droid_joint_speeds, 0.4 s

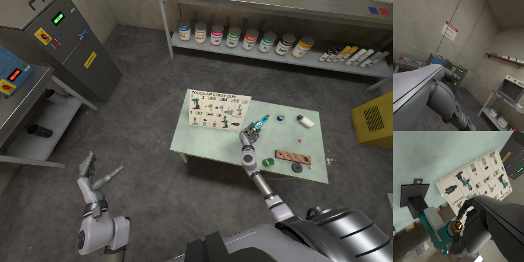R joints -24 15 87 -90 -28 5, 386 -441 198, 44 -90 -3, 80 41 -44, 17, tips 15 25 108, 23 69 109, 5 43 74, -11 40 66, -27 37 59. L joints -40 23 139 -36 -25 121, 383 286 451, 78 -52 -36, -61 -76 -22, 96, tips 15 12 123, 26 -105 124, 5 -106 125, -16 -106 122, -40 -102 103. Torso joints 711. Base. Head -18 69. Camera 213 -17 958, 34 -11 -93, -31 -95 0

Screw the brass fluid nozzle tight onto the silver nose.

[0.19, -0.35, 0.24, 1.37, -0.47, -2.54, 0.82, 0.000, 0.000, 0.000, 0.000, 0.000, 0.000, 0.000, 0.000, 0.000, 0.000, 0.000, 0.000, 0.000, 0.000, 0.000, 0.00, 0.00, 0.00, 0.01, 0.00, -0.01, 0.00, 0.000, 0.000, 0.000, 0.000, 0.000, 0.000, 0.000, 0.000, 0.000, 0.000, 0.000, 0.000, 0.000, 0.000, 0.000, 0.000, 0.000, 0.000, 0.000, 0.00, 0.00]
